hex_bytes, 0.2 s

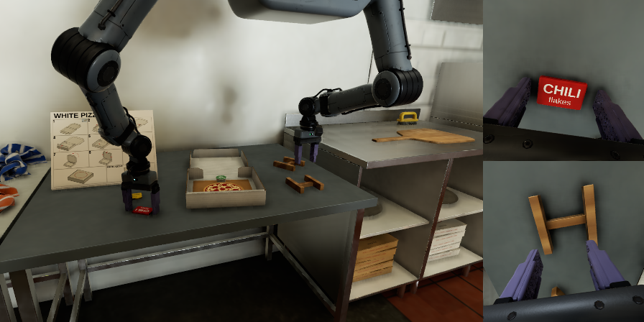R 260 354 1110, 0 100 0, -92 0 -39, 60. L -309 447 855, 0 100 0, -98 0 20, 84. Base. Camera 461, 1 31 95, 100 -2 0

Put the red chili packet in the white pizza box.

8008008008008008005DF8017FB7F5800800800681800800800
